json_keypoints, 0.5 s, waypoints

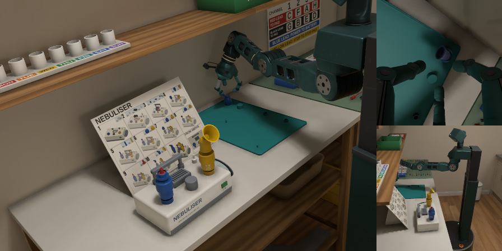R 745 -67 108, 34 -18 -92, 12 -96 23, 51, tips 0 -34 152, 29 17 152, -29 17 153. Base. Camera -641 886 827, 78 -41 -47, -52 -84 -13
{"arm": {"points": [704.8, -44.9, 218.4, 741.0, -32.5, 99.3, 749.5, -101.0, 115.9], "thumb": [0.0, -33.7, 152.2], "index": [29.2, 16.8, 152.5], "middle": [-29.4, 17.0, 152.8]}, "base": [0.0, 0.0, 0.000]}

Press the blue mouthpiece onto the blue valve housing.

{"arm": {"points": [729.6, -73.7, 228.8, 778.8, -52.4, 115.7, 741.9, -113.4, 110.7], "index": [30.0, 17.6, 152.1], "middle": [-29.0, 16.9, 152.1]}}
